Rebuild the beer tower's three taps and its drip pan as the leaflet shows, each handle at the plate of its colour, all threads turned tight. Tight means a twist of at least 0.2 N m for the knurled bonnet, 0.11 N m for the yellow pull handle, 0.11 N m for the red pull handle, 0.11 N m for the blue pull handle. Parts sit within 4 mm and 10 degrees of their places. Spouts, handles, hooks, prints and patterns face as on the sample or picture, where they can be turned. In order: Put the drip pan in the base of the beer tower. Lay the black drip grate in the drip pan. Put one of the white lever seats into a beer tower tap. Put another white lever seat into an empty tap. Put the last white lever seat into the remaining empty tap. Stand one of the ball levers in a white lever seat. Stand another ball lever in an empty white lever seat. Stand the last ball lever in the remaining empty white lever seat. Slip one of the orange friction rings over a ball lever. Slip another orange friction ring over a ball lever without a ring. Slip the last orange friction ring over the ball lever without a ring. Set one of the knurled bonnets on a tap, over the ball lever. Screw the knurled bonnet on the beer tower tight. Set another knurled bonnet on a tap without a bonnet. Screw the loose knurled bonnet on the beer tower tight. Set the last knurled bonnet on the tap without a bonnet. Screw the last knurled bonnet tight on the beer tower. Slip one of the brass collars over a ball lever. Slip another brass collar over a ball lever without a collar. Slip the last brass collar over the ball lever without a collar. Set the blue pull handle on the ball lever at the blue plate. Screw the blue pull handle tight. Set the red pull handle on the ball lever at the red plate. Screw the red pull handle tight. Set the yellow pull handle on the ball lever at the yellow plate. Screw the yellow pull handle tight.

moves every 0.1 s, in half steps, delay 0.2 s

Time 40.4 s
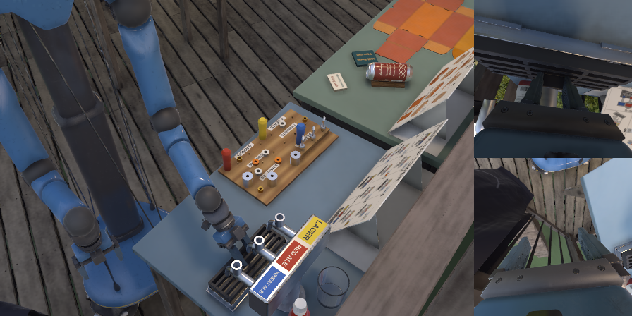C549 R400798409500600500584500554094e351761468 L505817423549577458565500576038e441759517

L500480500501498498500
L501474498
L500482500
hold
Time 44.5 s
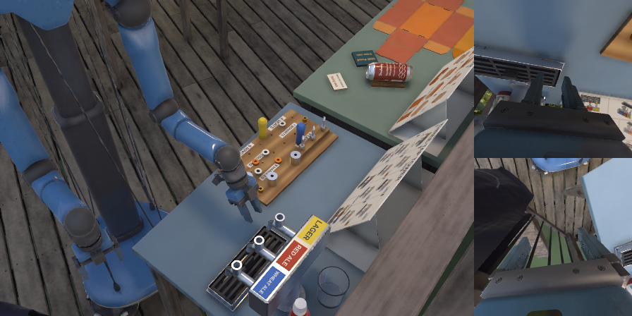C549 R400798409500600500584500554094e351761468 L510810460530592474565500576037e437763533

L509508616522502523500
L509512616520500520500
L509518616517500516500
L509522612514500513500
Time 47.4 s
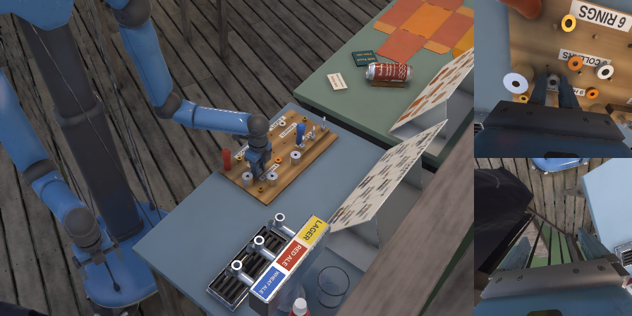C549 R400798409500600500584500554094e351761468 L515826516500600500566500575026e439764540

L491436441
L489446418
L485456406
L485462401
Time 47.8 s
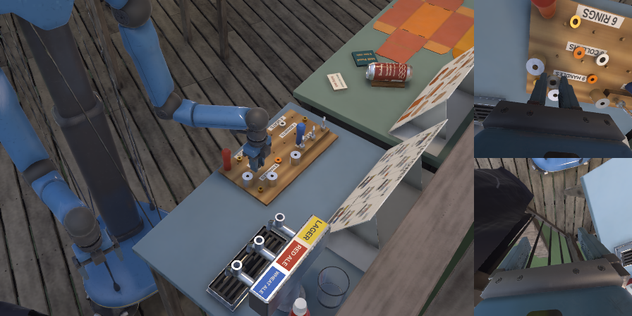C549 R400798409500600500584500554094e351761468 L514812508500600500566500575026e441763538

L483466400
L483468400
L481468401
L481468401
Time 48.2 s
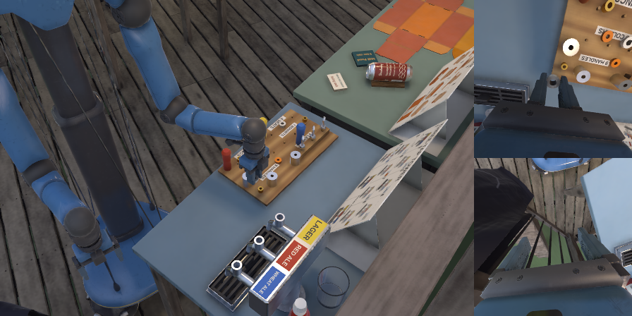C549 R400798409500600500584500554094e351761468 L511803487500600500566500575026e446762531

L481468401
L481468401
L481466401
L481466401
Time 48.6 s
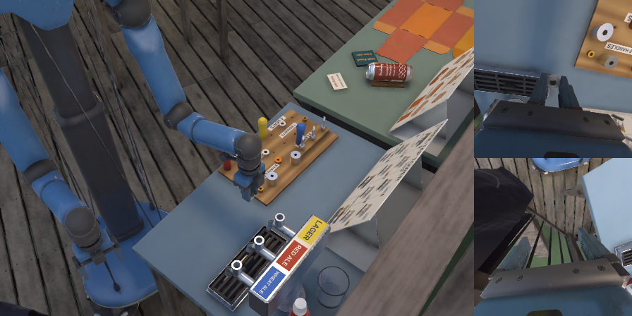C549 R400798409500600500584500554094e351761468 L507797468500600500566500575026e452758519

L481464401
L482464402
L484462403
L484460403
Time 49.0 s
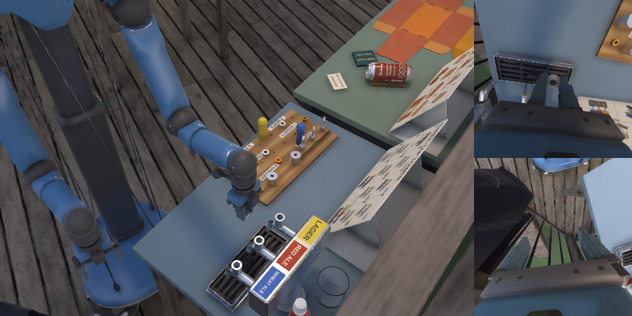C549 R400798409500600500584500554094e351761468 L502788443500600500566500575026e456750505

L486458404
L487458402
L488458405
L489460412
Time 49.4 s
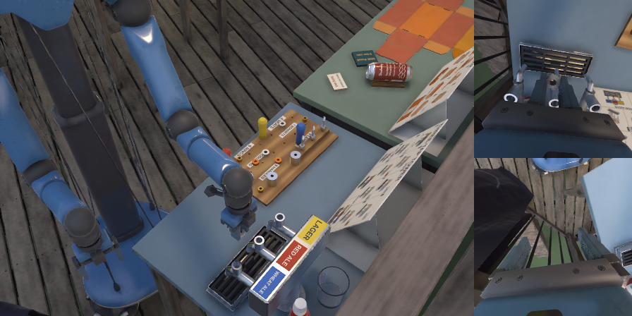C549 R400798409500600500584500554094e351761468 L499780421500600500566500575026e459738489

L492468431
L495478452
L498488475
hold
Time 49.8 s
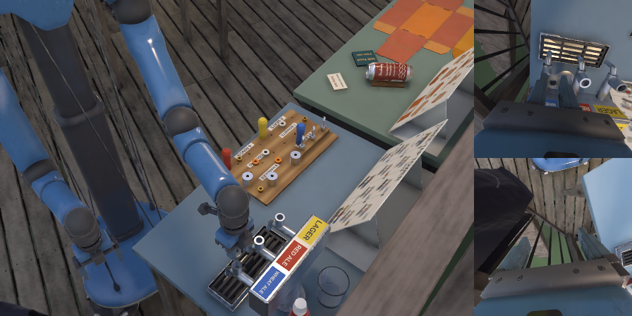C549 R400798409500600500584500554094e351761468 L497772404500600500566500575026e461720474

hold
hold
L499522502
L498542504
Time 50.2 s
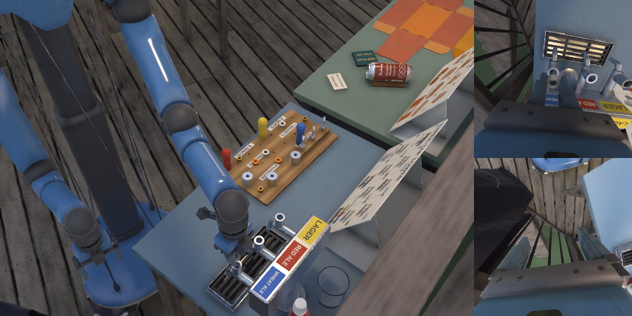C549 R400798409500600500584500554094e351761468 L496770399500600500566500575026e462715471

L502536501
L505522498
L506512496
L505508498
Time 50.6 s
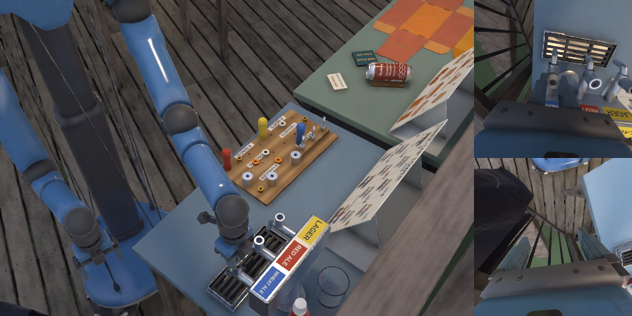C549 R400798409500600500584500554094e351761468 L496777399500600500566500575026e462716471

hold
hold
hold
L500508500
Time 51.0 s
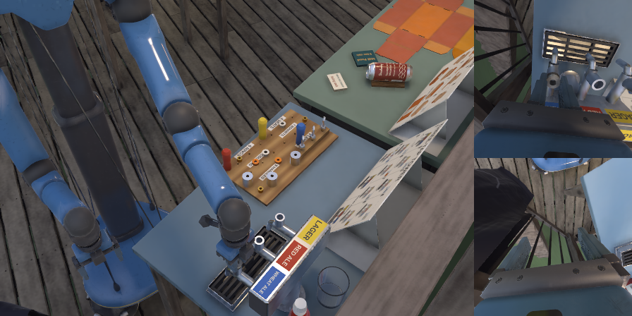C549 R400798409500600500584500554094e351761468 L497779399500600500567500575026e462714470

L499514502500500500512
hold
hold
hold
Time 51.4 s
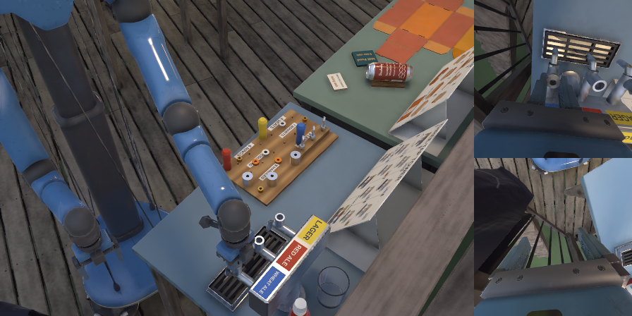C549 R400798409500600500584500554094e351761468 L497780399500600500566500575026e462714471

L500498500
L500486500
L499474502
L500464509
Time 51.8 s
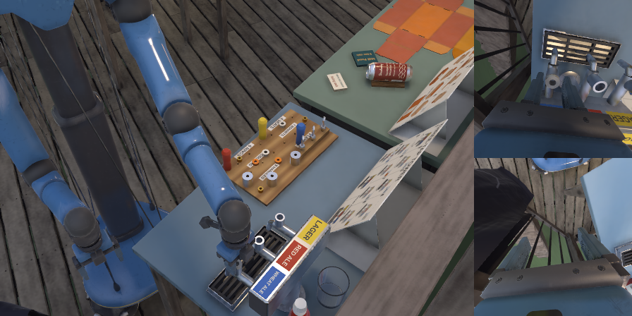C549 R400798409500600500584500554094e351761468 L497781399500600500566500575038e462714471

L504462520
L512476542
L519496565
L525514586
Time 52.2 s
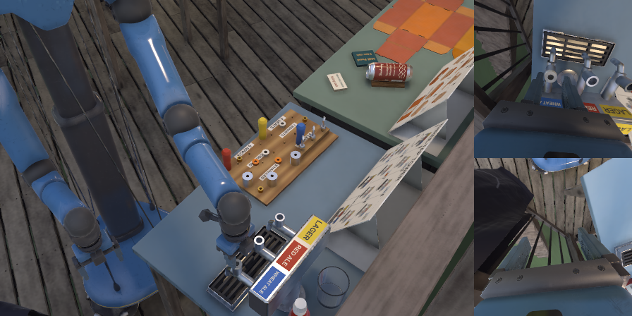C549 R400798409500600500584500554094e351761468 L497774400500600500566500575038e462718473

L528528598
L530536603
L528538603
L528538603
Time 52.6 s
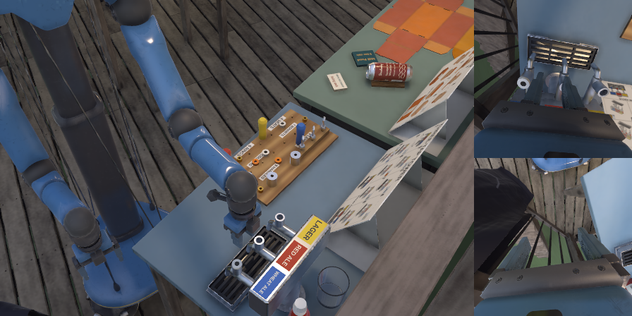C549 R400798409500600500584500554094e351761468 L502775415500600499566501575038e462734486

L529538601
L529538601
L529538601
L529534601
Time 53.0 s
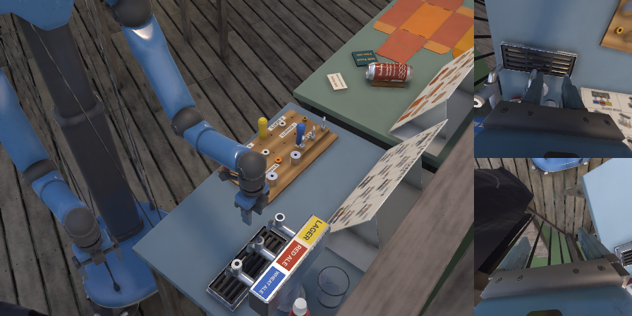C549 R400798409500600500584500554094e351761468 L509784441500600499567501575038e461746501

L531532602
L533530602
L531528602
L530526603
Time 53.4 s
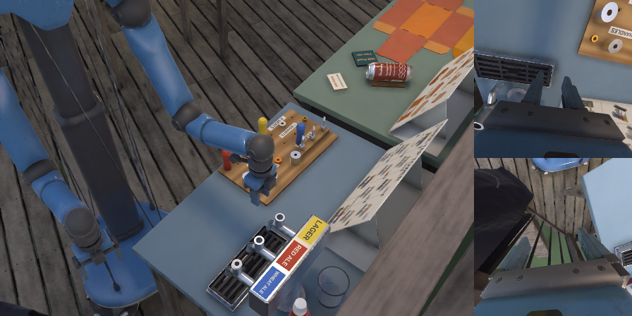C549 R400798409500600500584500554094e351761468 L516792463500600499567501575038e459754515

L532524604
L531522606
L529522605
L528522604
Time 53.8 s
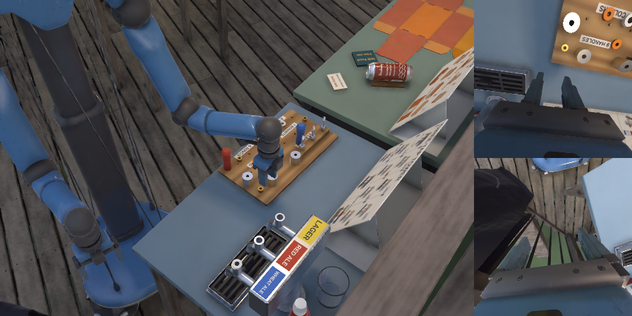C549 R400798409500600500584500554094e351761468 L523798486500600499566501575038e456758526

L527522606
L525520605
L525522605
L523522605
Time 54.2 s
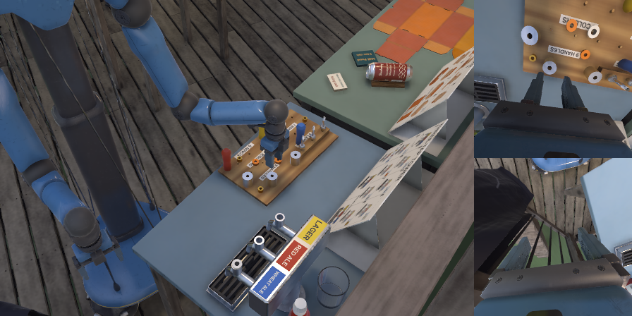C549 R400798409500600500584500554094e351761468 L528802507500600499567501575038e455760535

L521522606
L520524607
L520524607
L521524606
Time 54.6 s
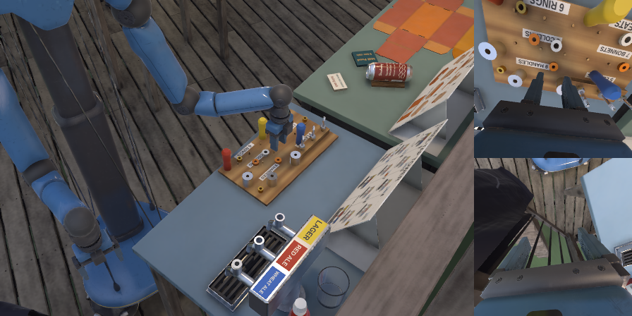C549 R400798409500600500584500554094e351761468 L534808533500600499566501575038e456760541

L519524605
L517524604
L517524600
L512520580
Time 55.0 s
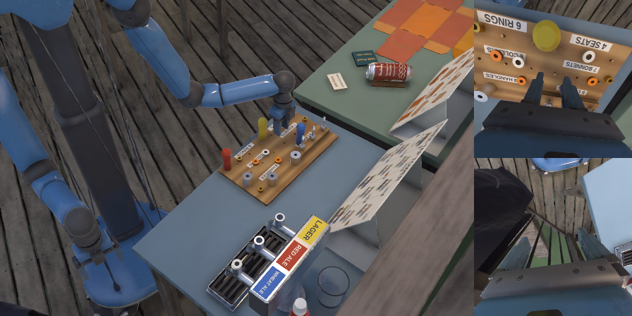C549 R400798409500600500584500554094e351761468 L538813557500600499567501575038e459759548

L508514556
L505506528
hold
hold
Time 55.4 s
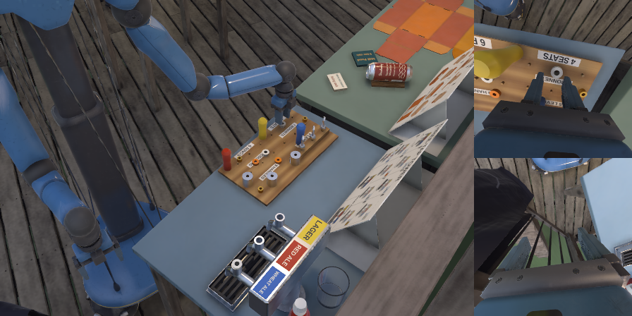C549 R400798409500600500584500554094e351761468 L541818575500600500567501575038e464756554

hold
hold
hold
L500524500
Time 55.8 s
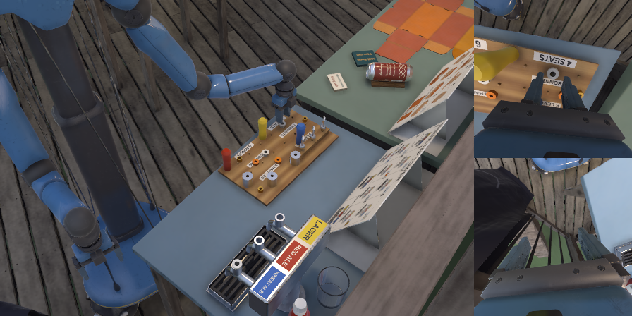C549 R400798409500600500584500554094e351761468 L541818575500600500566500575038e464756554

L500546500
L500542500
L500524500
L498510499
